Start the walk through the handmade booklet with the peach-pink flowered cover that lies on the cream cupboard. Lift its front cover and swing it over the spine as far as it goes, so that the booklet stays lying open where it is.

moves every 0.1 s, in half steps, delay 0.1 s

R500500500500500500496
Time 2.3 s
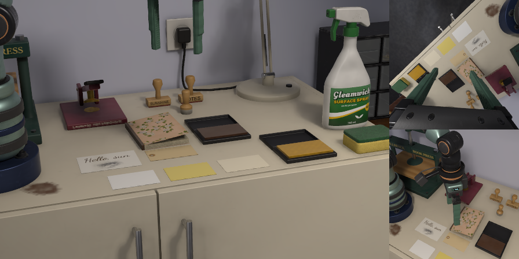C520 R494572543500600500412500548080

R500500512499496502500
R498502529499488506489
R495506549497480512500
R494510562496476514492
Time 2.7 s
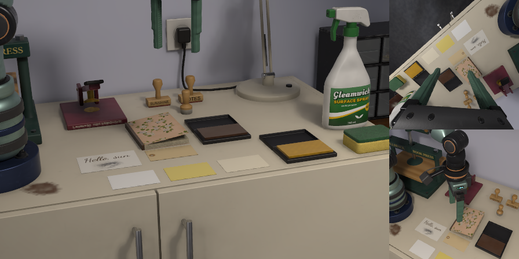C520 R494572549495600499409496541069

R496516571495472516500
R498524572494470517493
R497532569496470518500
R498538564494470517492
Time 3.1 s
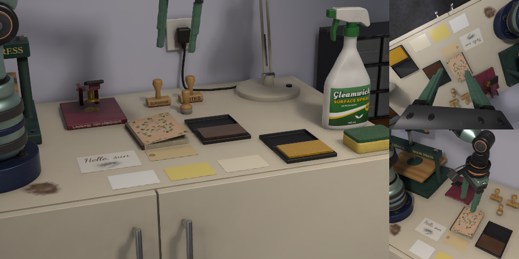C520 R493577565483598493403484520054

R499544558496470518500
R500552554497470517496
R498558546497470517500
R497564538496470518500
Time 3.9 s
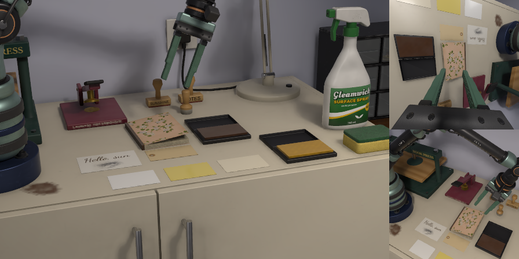C520 R492601583463590477411459482042

R494550501502482513500
R496538500501486510500
R498524499501492506500
R500512500501496503500
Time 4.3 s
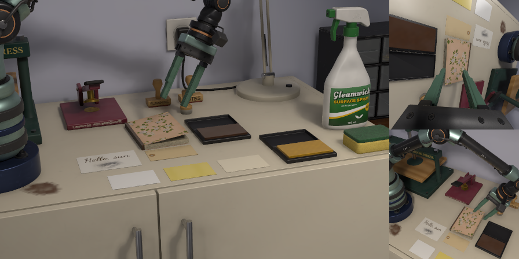C520 R490612583457586472418450471042

hold
hold
R501502498
R499514494
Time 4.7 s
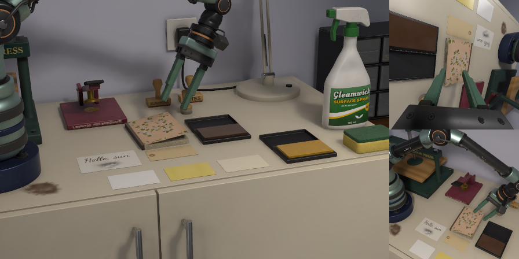C520 R490612583457586472419450471042

R496528491
R494532491
R492530495
R490524496
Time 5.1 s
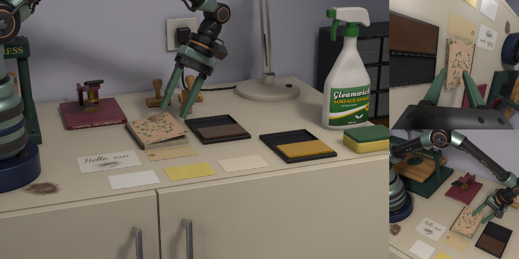C520 R489618582457586472419450471042

R490516496
R490508496
R489500498
R490494496
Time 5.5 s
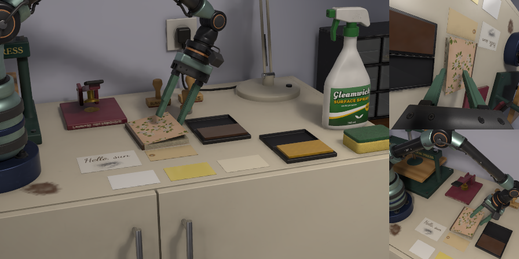C520 R487621581457586472419450471042

R495488497
R495480497
R492472497
R489466495
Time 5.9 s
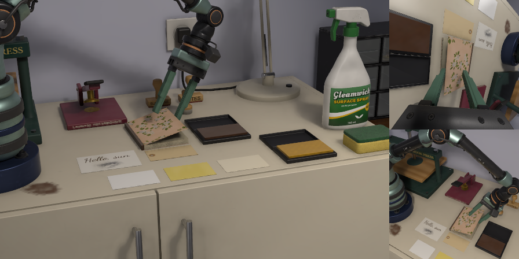C520 R486617581457586472418450471042

R483460494
R475456491499500497500
R468456487501500494500
R460462485504500490500
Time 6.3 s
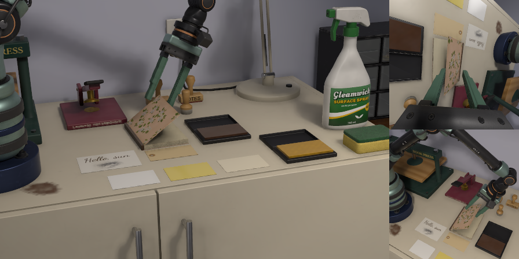C520 R480608579460587473417452470042

R452470482507500485500
R446482481508500484500
R444494477509502482500
R444510477511502483500
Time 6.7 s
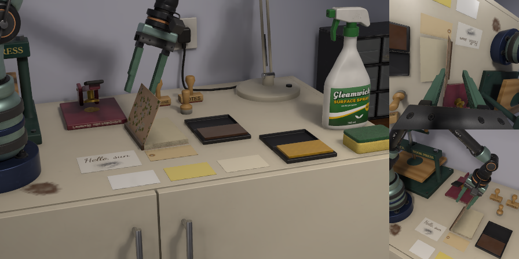C520 R469604575471593479412465468042

R445524478511502483500
R452532479511500483500
R461536483509500485500
R466536486507502488500
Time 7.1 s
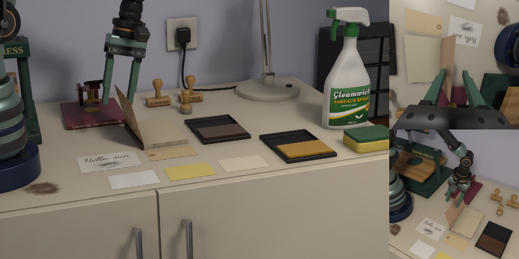C520 R460609571482597486408478467042

R470532488506502490500
R472530488505500492500
R474526489503500495500
R477520491502500497500
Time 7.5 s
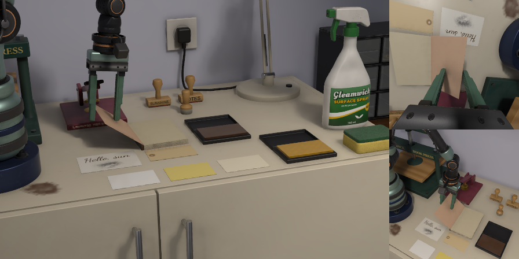C520 R453616569489599490407486467042

R479514492
R484508492
R489504495
R495502497
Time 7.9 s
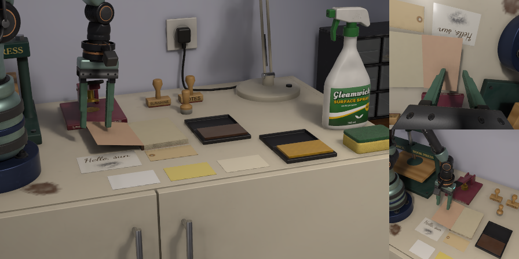C520 R449619568490599491407488467042

hold
hold
hold
R500482500501500498510
R502464501502500497528
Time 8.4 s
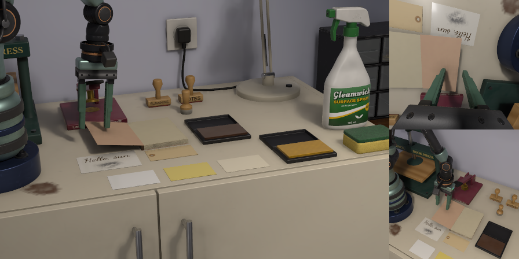C520 R448617567490599491407488467042

R507442504506500494500
R508428505507500493517
R513422506508500491500
R515424507507500493500
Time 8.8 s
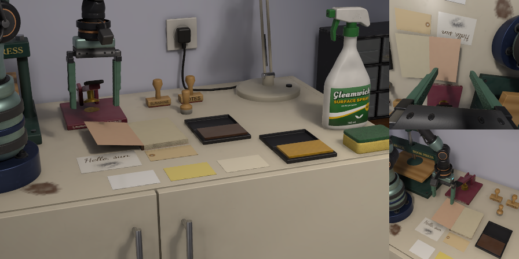C520 R450605568495600496406494466080

R515436507506500494500
R511454505505500496500
R508476503
hold
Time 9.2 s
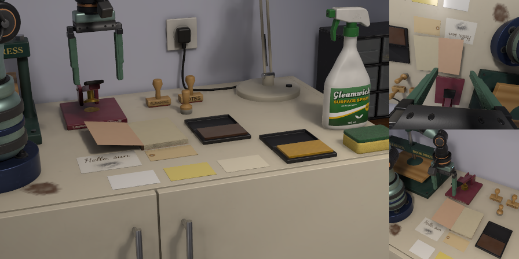C520 R453593569500600500406500466080

hold
R499500502500500500500
hold
R500500500
